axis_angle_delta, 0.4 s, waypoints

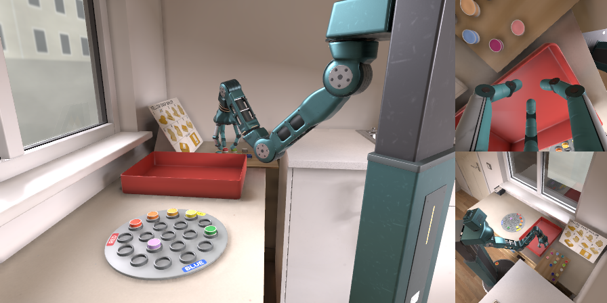R 551 81 937, 0 1 -100, -94 34 1, 37, tips 0 -27 152, 23 13 153, -23 13 152. Base. Camera -394 735 1239, 79 -55 -27, -58 -82 -1

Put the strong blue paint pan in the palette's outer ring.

position: 5.7 -14.0 -1.6; rotation: -0.02 -0.02 -1.00 16.2; gripper: 3.7; thumb: 0.0 0.0 0.0; index: 0.1 0.1 0.0; middle: 0.0 0.0 0.0
base: 0.0 0.0 0.0
